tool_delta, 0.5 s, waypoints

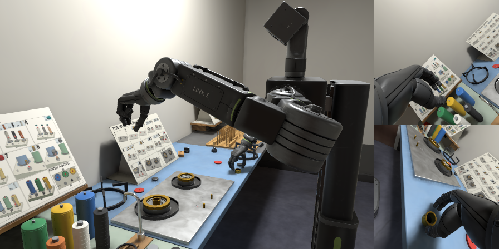R 261 524 1370, 0 100 0, -94 0 -33, 44, tips 12 11 104, 20 67 105, 5 68 105, -9 34 55, -18 33 50. L -145 155 717, -29 94 20, 76 35 -55, 22, tips 13 -22 104, 20 -56 105, 5 -56 105, -8 -34 55, -18 -33 50. Base. Camera 555, 0 21 98, 100 0 0

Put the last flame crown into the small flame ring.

R500499513500500500497t500503500i500497500m500498500r500500500l500500500 L500500500500500500499t500500500m500500499r500500500l500500500 B500500500
